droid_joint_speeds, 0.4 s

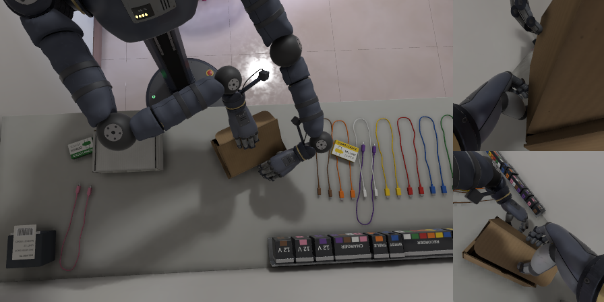R joints 73 0 -94 96 31 -92 95, 484 124 968, 7 0 -100, 100 3 7, 55, tips 15 11 125, 21 81 126, 4 82 126, -12 82 122, -28 83 109. L joints 49 18 -34 31 -79 79 85, 608 152 848, -5 -42 -91, -15 90 -41, 20, tips 15 -29 125, 21 -65 126, 4 -65 125, -12 -65 122, -28 -68 109. Torso joints 772. Base. Camera 614 -19 1778, -12 7 -99, 41 91 1

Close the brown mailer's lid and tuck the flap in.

[-0.22, -0.07, -0.44, 0.05, -0.94, -0.16, 0.39, 0.67, 0.000, 0.008, -0.003, 0.000, -0.008, -0.003, 0.000, -0.006, -0.003, 0.000, -0.019, 0.000, 0.000, -0.019, 0.000, 0.01, -0.01, 0.00, -0.04, 0.00, 0.00, -0.02, 0.78, 0.000, 0.000, 0.000, 0.000, 0.000, 0.000, 0.000, 0.000, 0.000, 0.000, 0.000, 0.000, 0.000, 0.000, 0.000, 0.002, 0.000, 0.000, 0.000]
